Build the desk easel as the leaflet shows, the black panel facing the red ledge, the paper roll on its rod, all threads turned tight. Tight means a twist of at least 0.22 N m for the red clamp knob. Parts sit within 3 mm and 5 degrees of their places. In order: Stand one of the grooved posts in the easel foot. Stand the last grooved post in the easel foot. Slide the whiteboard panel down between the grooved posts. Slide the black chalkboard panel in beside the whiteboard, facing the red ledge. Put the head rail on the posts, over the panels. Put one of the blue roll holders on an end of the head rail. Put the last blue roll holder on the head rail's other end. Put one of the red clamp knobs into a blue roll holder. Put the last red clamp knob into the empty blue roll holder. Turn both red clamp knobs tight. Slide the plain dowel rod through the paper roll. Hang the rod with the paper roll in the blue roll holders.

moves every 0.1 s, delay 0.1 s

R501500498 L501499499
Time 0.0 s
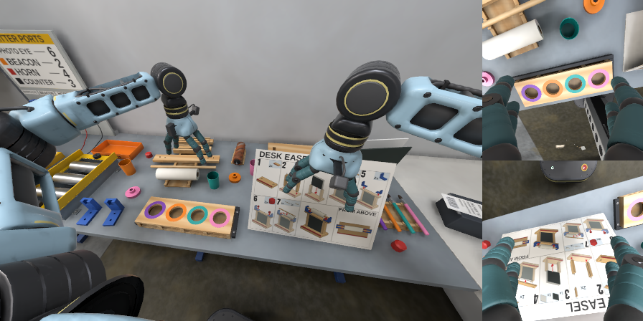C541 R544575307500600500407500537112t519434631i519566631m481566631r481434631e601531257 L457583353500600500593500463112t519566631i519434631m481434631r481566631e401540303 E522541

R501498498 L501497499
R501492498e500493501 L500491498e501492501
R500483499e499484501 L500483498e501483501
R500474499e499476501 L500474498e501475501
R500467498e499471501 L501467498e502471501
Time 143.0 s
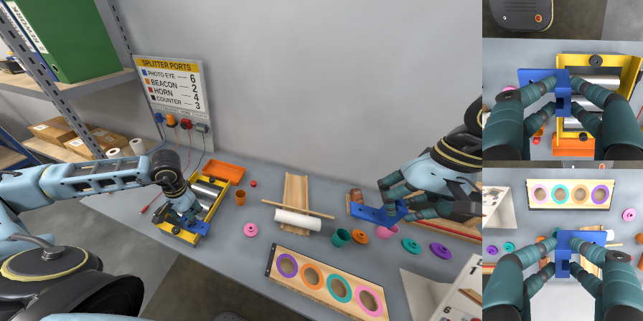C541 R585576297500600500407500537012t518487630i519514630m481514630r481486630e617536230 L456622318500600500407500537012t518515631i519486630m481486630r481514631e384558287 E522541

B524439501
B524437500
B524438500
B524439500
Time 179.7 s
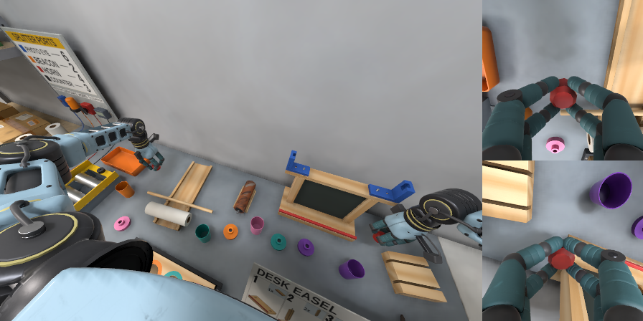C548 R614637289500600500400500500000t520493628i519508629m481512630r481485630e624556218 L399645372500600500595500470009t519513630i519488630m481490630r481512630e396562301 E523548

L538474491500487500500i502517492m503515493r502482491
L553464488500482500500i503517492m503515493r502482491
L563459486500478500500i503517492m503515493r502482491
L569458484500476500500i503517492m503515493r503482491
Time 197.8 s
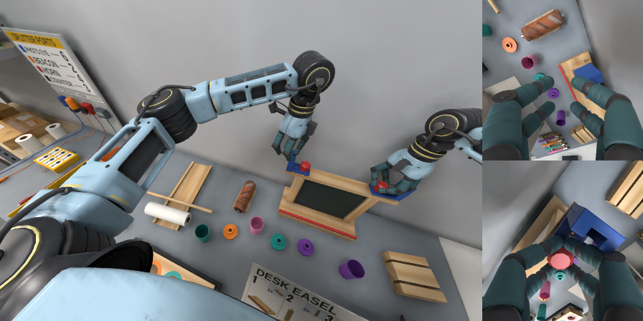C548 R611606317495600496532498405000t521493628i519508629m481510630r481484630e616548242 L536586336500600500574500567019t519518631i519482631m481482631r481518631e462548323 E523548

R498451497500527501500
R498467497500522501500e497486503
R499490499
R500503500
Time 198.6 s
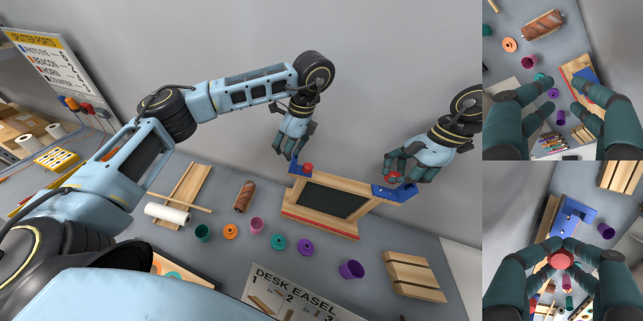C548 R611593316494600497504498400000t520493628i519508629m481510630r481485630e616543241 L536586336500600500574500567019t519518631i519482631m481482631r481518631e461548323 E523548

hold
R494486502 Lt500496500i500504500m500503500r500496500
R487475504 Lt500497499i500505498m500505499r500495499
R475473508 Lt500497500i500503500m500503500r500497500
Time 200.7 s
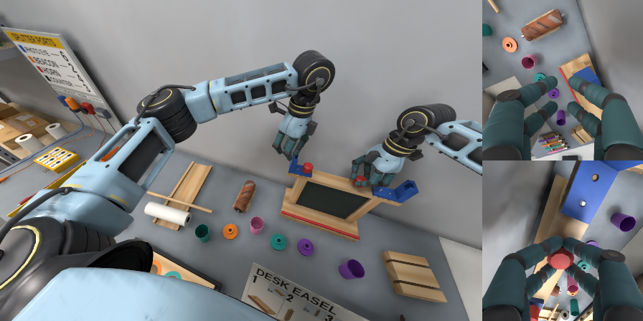C548 R597606322494600498504498400000t520493628i519508629m481510630r481485630e613548247 L536586336500600500574500567012t519514631i519486631m481486631r481514631e462548323 E523548

R499507498
R499507498
R500506499500501500500
R500507499
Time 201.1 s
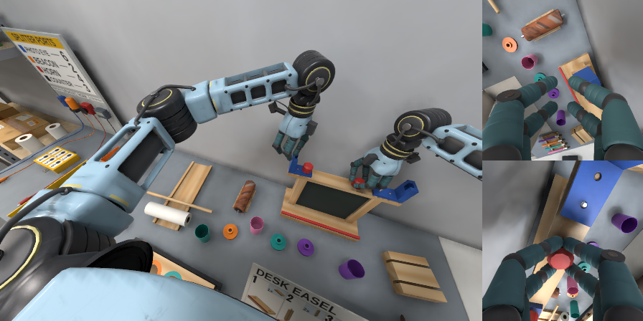C548 R597609322494600498504498400000t520493628i519508629m481510630r481485630e613549247 L536586336500600500574500567012t519514631i519486631m481486631r481514631e462548323 E523548

R499505499
R499499499
R499499499
hold
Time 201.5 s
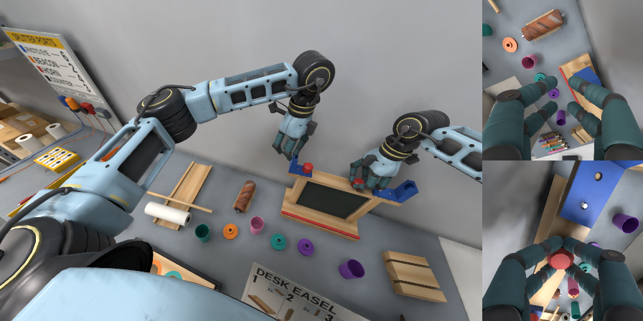C548 R597610322495600498503498400000t520493628i519508629m481510630r481485630e613550248 L536586336500600500574500567012t519514631i519486631m481486631r481514631e462548323 E523548

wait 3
Rt499506497
Rt499504499i500491496m500488494r500515494
Rt499495501i500501500m500499498r500506498
Rt498486502i500512502m500510500r500495500
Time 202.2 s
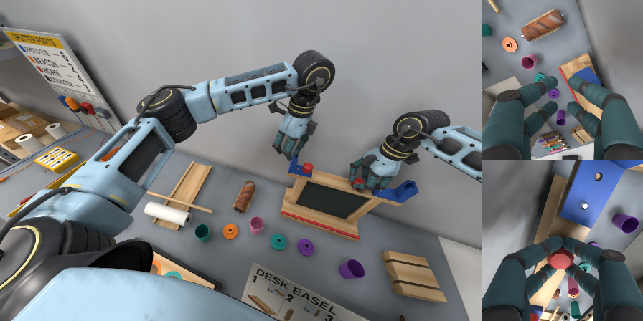C548 R597609322494600498503498400000t521493628i519508629m481510630r481485630e613549247 L536586336500600500574500567012t519514631i519486631m481486631r481514631e462548323 E523548

Rt498484503i500515502m500513501r500492501
Rt499485502i500516502m500513501r500491501
Rt499493501i500509501m500508501r500494501
Rt500499500i500503500m500503500r500498500
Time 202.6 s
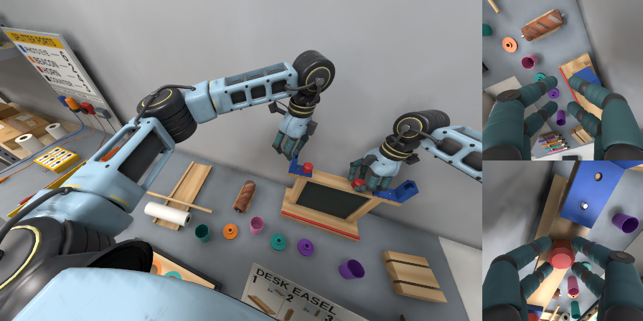C548 R597610322494600498503498400027t519477631i519521631m481521631r481478631e613550247 L536586336500600500574500567012t519514631i519486631m481486631r481514631e462548323 E523548

hold
hold
R499498499
R499497499
hold
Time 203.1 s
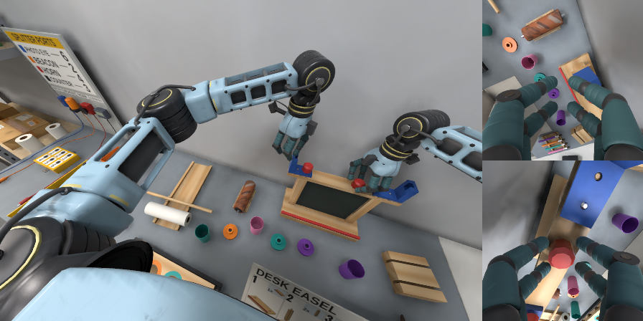C548 R597609322494600498503498400031t519476631i519524631m481524631r481476631e613549247 L536586336500600500574500567012t519514631i519486631m481486631r481514631e462548323 E523548

hold
hold
hold
R499499499501499497500
R499499499503499494500
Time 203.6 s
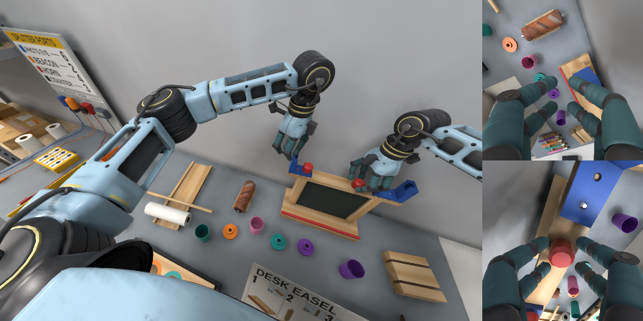C548 R597609322494600498503498400031t519476631i519524631m481524631r481476631e613549247 L536586336500600500574500567012t519514631i519486631m481486631r481514631e462548323 E523548

hold
R500499499
hold
R500499500500500499500
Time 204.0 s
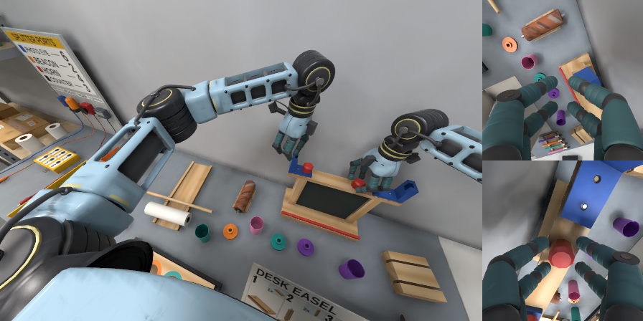C548 R597609322499600500504500400031t519476631i519524631m481524631r481476631e614549247 L536586336500600500574500567012t519514631i519486631m481486631r481514631e462548323 E523548

hold
hold
hold
Rt500506500i500495500m500495500r500506500
Rt500512500i500489500m500489500r500512500
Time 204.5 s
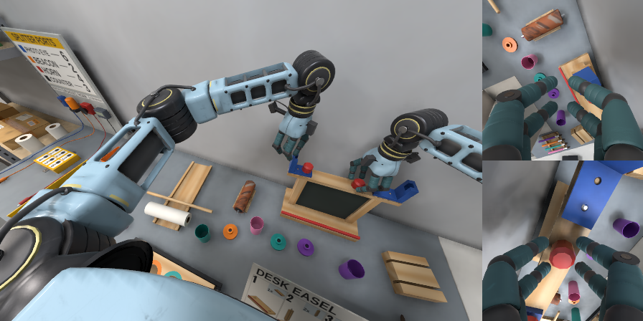C548 R597609322500600500504500400031t519476631i519524631m481524631r481476631e613549247 L536586336500600500574500567012t519514631i519486631m481486631r481514631e462548323 E523548

Ri500489500m500489500
Rt500504499i500494499m500494499r500506499
Rt500507497i500488496m500489496r500512495
Rt500511494i500483492m500482492r500518491
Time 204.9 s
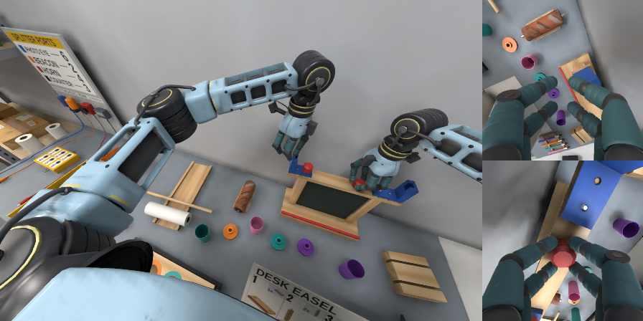C548 R597609322500600500504500400013t519486631i519515631m481515631r481486631e613549247 L536586336500600500574500567012t519514631i519486631m481486631r481514631e462548323 E523548

Ri500483492
R499496498t499509496
R499489498t499508497i500485493
R499474499
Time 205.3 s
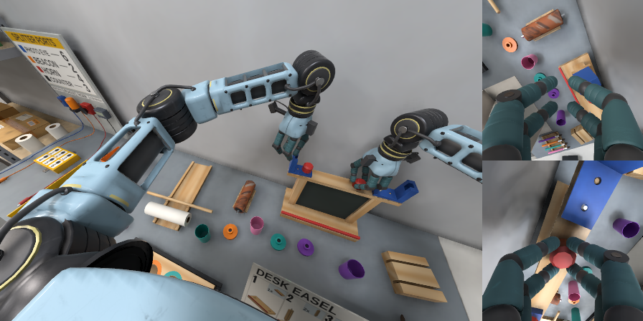C548 R597609322500600500504500400007t520489629i519512630m481512630r481488630e613549247 L536586336500600500574500567012t519514631i519486631m481486631r481514631e462548323 E523548

R500458498
R508443496
R518436492500499500500
R533446486499498500500
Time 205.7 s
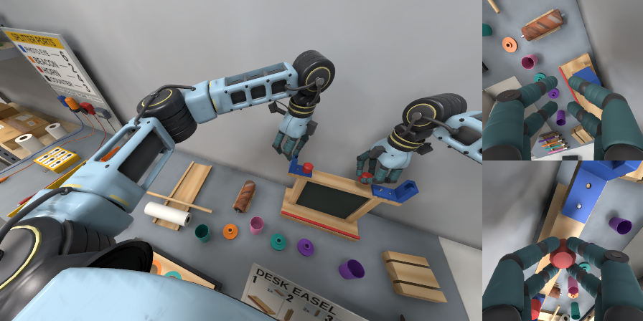C548 R598598322500600500504500400007t519489629i519512630m481512630r481488630e614545246 L536586336500600500574500567012t519514631i519486631m481486631r481514631e462548323 E523548

R542465482499497500500
R537493484
R524516489
R511524495
